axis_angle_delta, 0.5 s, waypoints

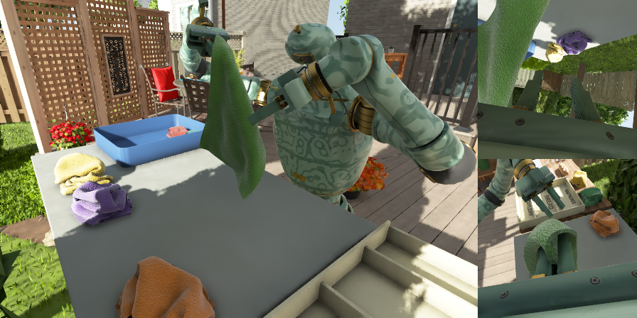R 548 7 1196, 19 87 -46, 98 -16 9, 3. L 580 196 1087, 38 -73 -57, 89 45 2, 40. Base. Camera 975 620 1232, -58 -72 -39, -78 62 1

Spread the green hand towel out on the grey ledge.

right position: 0.3 -0.2 2.8; rotation: 0.04 -0.60 -0.80 2.1; gripper: 0.0
left position: -0.9 1.6 -0.9; rotation: -0.54 0.30 -0.79 0.3; gripper: 6.0
base: 0.0 0.0 0.0
